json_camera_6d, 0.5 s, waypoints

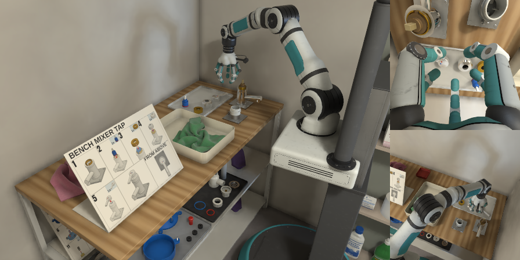R 173 -278 1767, 0 85 53, -99 8 -12, 59, tips 0 -38 147, 36 -12 147, 22 31 146, -22 30 146, -36 -12 146. Base. Camera 871, -1 -85 -53
{"arm": {"position": [0.173, -0.278, 1.767], "rotation": [0.150, 0.527, -0.837, -0.989, 0.082, -0.125], "gripper": 0.059, "thumb": [0.000, -0.038, 0.147], "index": [0.036, -0.012, 0.147], "middle": [0.022, 0.031, 0.146], "ring": [-0.022, 0.030, 0.146], "little": [-0.036, -0.012, 0.146]}, "base": [0.000, 0.000, 0.000]}

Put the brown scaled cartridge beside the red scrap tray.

{"arm": {"position": [0.263, -0.287, 1.802], "rotation": [-0.175, 0.523, -0.834, -0.985, -0.085, 0.153], "gripper": 0.059, "thumb": [0.000, -0.037, 0.147], "index": [0.035, -0.011, 0.146], "middle": [0.022, 0.030, 0.147], "ring": [-0.021, 0.030, 0.146], "little": [-0.036, -0.012, 0.147]}, "base": [0.000, 0.000, 0.000]}
